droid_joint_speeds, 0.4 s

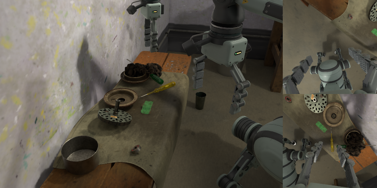R joints 3 99 -2 101 99 -90 21, 434 -518 244, 0 0 -100, -18 -98 0, 52. L joints 95 10 -83 87 94 -98 78, 515 -72 269, 0 0 -100, 0 -100 0, 116. Torso joints 125. Camera 916 304 614, -40 -75 -53, -88 48 -2

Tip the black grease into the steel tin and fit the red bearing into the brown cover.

[0.30, -0.05, -0.79, 0.01, -0.13, 0.47, 0.38, 0.78, 0.00, -0.01, 0.00, -0.01, 0.00, 0.00, 0.00, 0.00, -0.001]
